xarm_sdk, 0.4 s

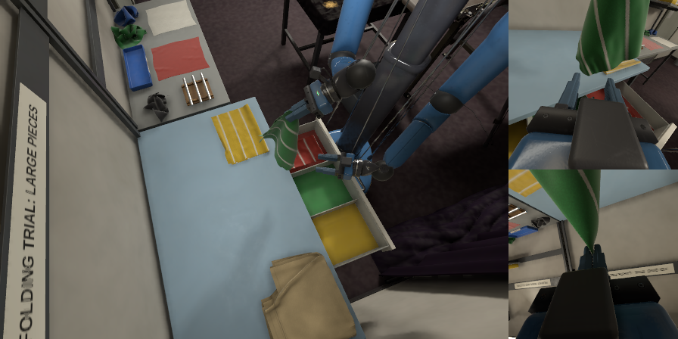R 520 -134 1200, 66 -49 -57, 62 79 3, 6. L 463 4 953, 44 -87 -21, -89 -45 0, 48. Base. Camera 923 110 1826, -28 -30 -91, -67 74 -4
right.set_servo_cartesian([519.7, -133.6, 1199.9, 176.8, 54.9, 139.2])
right.set_gripper_position(57)
left.set_servo_cartesian([463.3, 4.2, 952.6, 178.8, -78.0, -61.9])
left.set_gripper_position(432)
base.move(0.0, 0.0, 0.0)

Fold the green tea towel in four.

right.set_servo_cartesian([519.9, -132.1, 1201.2, 180.1, 55.0, 141.9])
right.set_gripper_position(0)
left.set_servo_cartesian([453.6, -2.8, 946.4, 179.7, -80.2, -62.8])
base.move(-0.1, 0.1, 0.0)
